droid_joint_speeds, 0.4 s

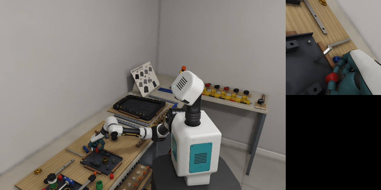R joints 8 41 110 32 -74 18, 482 -408 831, -1 0 -100, 100 -9 -1, 8, tips 18 31 107, 18 62 109, 7 45 62, -10 43 56, -22 42 50. Torso joints 300. Base. Camera 338 784 1773, -12 -90 -42, -99 12 2

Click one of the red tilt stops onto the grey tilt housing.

[0.00, -0.03, -0.03, -0.02, 0.02, -0.03, 1.00, 0.000, 0.000, 0.000, 0.000, 0.000, 0.000, 0.000, 0.000, 0.000, 0.000, 0.000, 0.000, 0.000, 0.000, 0.000, 0.000, 0.000, 0.000, 0.000]
